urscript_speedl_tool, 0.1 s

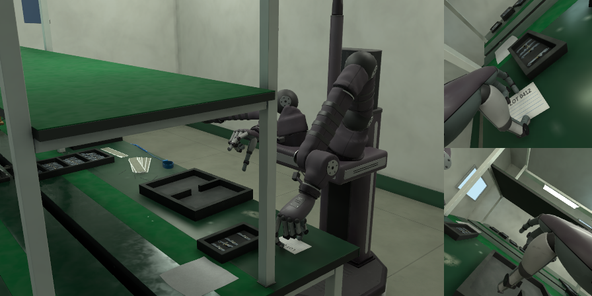R 47 521 1596, -46 64 -61, -39 -76 -51, 82, tips 15 -24 137, 15 110 140, 7 35 79, -9 32 70, -22 32 62. L 190 663 1225, 0 100 0, 81 0 58, 36, tips 15 -6 132, 15 -76 133, 7 -38 66, -9 -37 57, -23 -36 52. Camera 671, -1 29 96, 100 2 0

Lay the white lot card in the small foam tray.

speedl(in_tool([0.001, 0.001, 0.005, 0.00, 0.00, 0.00]), a=5) # right
rq_move(72) # right
set_thumb([0.000, 0.000, 0.000]) # right
set_index([0.000, 0.000, 0.000]) # right
set_middle([0.000, 0.000, 0.000]) # right
set_ring([0.000, 0.000, 0.000]) # right
set_little([0.000, 0.000, 0.000]) # right
speedl(in_tool([-0.001, 0.001, -0.065, -0.01, -0.01, -0.08]), a=5) # left
rq_move(209) # left
set_thumb([0.000, 0.000, 0.000]) # left
set_index([0.000, 0.000, 0.000]) # left
set_middle([0.000, 0.000, 0.000]) # left
set_ring([0.000, 0.000, 0.000]) # left
set_little([0.000, 0.000, 0.000]) # left
